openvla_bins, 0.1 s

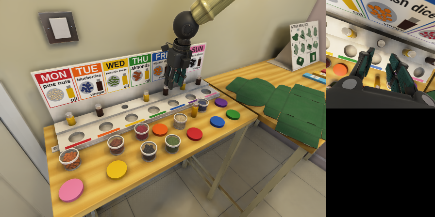R 46 -115 719, -13 70 70, 82 -32 47, 42. Base. Camera 1328, 5 -78 -62

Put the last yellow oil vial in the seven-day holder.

141 136 118 129 124 124 96 128 128 128
